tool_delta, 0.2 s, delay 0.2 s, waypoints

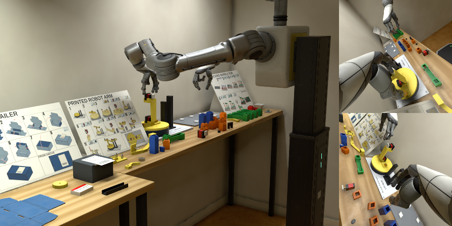R 187 352 2494, 0 100 0, -100 0 1, 28, tips 15 29 134, 26 73 135, 7 73 135, -11 44 71. L -104 342 2291, 0 100 -1, -57 -1 -82, 67, tips 12 -10 134, 25 -96 136, 6 -90 135, -11 -43 71. Base. Camera 604, 0 20 98, 100 0 0

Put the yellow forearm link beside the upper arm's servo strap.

R500501500500500500500t500500500i500499500m500500500r500500500 L542543600500502499483t501491500i500510500m500508500r500500500 B500501500
